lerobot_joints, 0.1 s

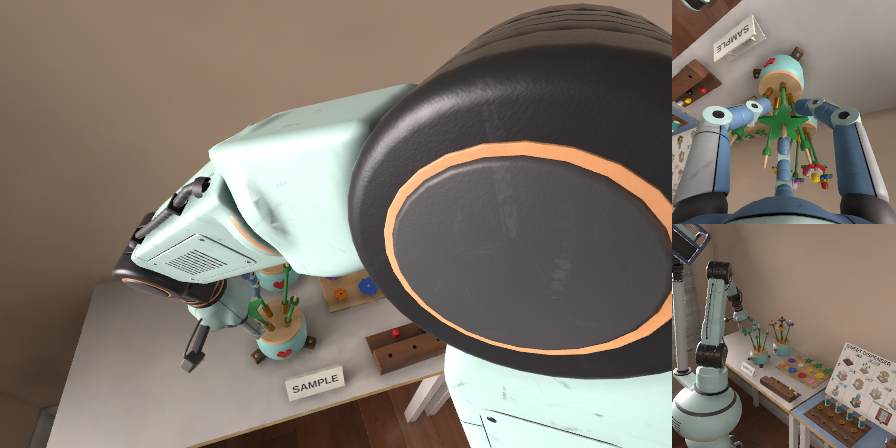R joints -44 16 111 -26 51 29, 356 265 1018, 19 -17 -97, 84 53 7, 47, tips 0 -26 147, 19 11 146, -40 23 147. Torso joints 281. Base. Head -16 46. Camera 50 188 1533, 67 -19 -72, -28 -96 0
{"j1.pos": -44.5, "j2.pos": 15.6, "j3.pos": 110.5, "j4.pos": -26.1, "j5.pos": 50.6, "j6.pos": 29.5, "grip.pos": 33, "thumb_x.pos": 0.0, "thumb_y.pos": -25.9, "thumb_z.pos": 146.6, "index_x.pos": 19.5, "index_y.pos": 11.2, "index_z.pos": 145.8, "middle_x.pos": -40.2, "middle_y.pos": 23.0, "middle_z.pos": 147.1, "t1.pos": 280.7, "forward.pos": 0.0, "left.pos": 0.0, "turn_left.pos": 0.0, "pan.pos": -16.2, "tilt.pos": 45.8}

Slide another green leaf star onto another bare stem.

{"j1.pos": -44.5, "j2.pos": 15.6, "j3.pos": 110.5, "j4.pos": -26.1, "j5.pos": 50.6, "j6.pos": 29.5, "grip.pos": 35, "thumb_x.pos": 0.0, "thumb_y.pos": -26.2, "thumb_z.pos": 146.5, "index_x.pos": 23.3, "index_y.pos": 13.6, "index_z.pos": 146.8, "middle_x.pos": -40.8, "middle_y.pos": 23.4, "middle_z.pos": 147.1, "t1.pos": 280.6, "forward.pos": 0.1, "left.pos": 0.0, "turn_left.pos": 0.0, "pan.pos": -16.1, "tilt.pos": 45.7}
